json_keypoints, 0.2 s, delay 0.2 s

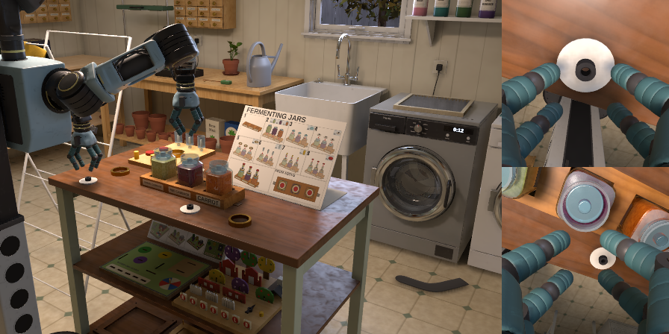R 475 -252 230, 0 0 -100, 39 -92 0, 22, tips 19 -19 131, 19 19 131, -19 19 131, -19 -19 131. L 354 128 66, 0 0 -100, 34 -94 0, 38, tips 18 27 131, 19 -27 131, -19 -27 131, -19 27 131. Base. Camera -766 -1294 678, 79 50 -34, 54 -84 1
{"right": {"points": [475.0, -252.6, 350.3, 466.6, -233.1, 230.3, 482.8, -271.9, 230.2], "thumb": [18.6, -19.1, 131.1], "index": [18.6, 19.1, 131.2], "middle": [-18.6, 18.6, 130.6], "ring": [-18.6, -18.6, 130.8]}, "left": {"points": [353.6, 128.5, 186.1, 363.4, 101.2, 66.1, 343.6, 155.7, 66.1], "thumb": [18.5, 27.0, 131.1], "index": [18.6, -27.1, 131.1], "middle": [-18.6, -27.4, 130.8], "ring": [-18.6, 26.9, 130.9]}, "base": [0.0, 0.0, 0.000]}

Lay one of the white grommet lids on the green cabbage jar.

{"right": {"points": [474.8, -252.6, 350.3, 466.4, -233.0, 230.4, 482.7, -271.9, 230.3], "thumb": [18.6, -19.9, 130.9], "index": [18.6, 19.4, 130.8], "middle": [-18.6, 18.8, 130.5], "ring": [-18.6, -18.7, 130.7]}, "left": {"points": [335.7, 121.7, 148.8, 343.2, 100.8, 28.8, 328.1, 142.4, 28.8], "thumb": [18.5, 18.0, 131.1], "index": [18.6, -18.1, 131.1], "middle": [-18.6, -19.4, 130.8], "ring": [-18.6, 17.9, 131.0]}, "base": [0.0, 0.1, 0.000]}
